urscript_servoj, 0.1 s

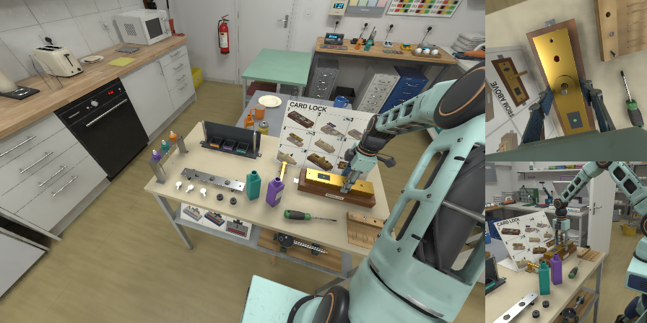R joints 19 42 10 93 -10 46 -95, 556 -109 68, 0 0 -100, -100 0 0, 59. Torso joints 405. Base. Camera -5 159 681, 65 20 -73, 30 -95 0
servoj([0.3360, 0.7262, 0.1822, 1.6261, -0.1660, 0.8030, -1.6550])
rq_move(146)
set_torso([0.405])
set_base([0.000, 0.000, 0.0000])

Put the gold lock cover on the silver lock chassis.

servoj([0.3354, 0.7304, 0.1814, 1.6273, -0.1671, 0.7973, -1.6542])
rq_move(120)
set_base([0.000, 0.000, -0.0001])
